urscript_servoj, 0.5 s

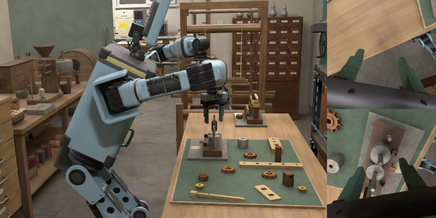R joints 133 23 -101 106 -77 83 -33, 450 -60 174, 0 -1 -100, -92 -40 1, 62. L joints 147 67 -100 114 107 -101 1, 427 347 263, 0 0 -100, -72 -69 0, 62. Torso joints 402. Base. Camera 254 -1863 671, -1 97 -24, 100 1 -3
servoj([2.3275, 0.3985, -1.7541, 1.8437, -1.3363, 1.4455, -0.5767]) # right
rq_move(111) # right
servoj([2.5592, 1.1758, -1.7528, 1.9939, 1.8673, -1.7571, 0.0192]) # left
rq_move(112) # left
set_torso([0.402])
set_base([0.000, 0.000, 0.0000])

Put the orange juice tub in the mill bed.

servoj([2.3574, 0.6891, -1.7692, 2.0636, -1.3579, 1.4737, -0.6417]) # right
servoj([2.5633, 1.1757, -1.7499, 1.9918, 1.8692, -1.7610, 0.0182]) # left
set_torso([0.400])
set_base([0.000, 0.000, -0.0003])
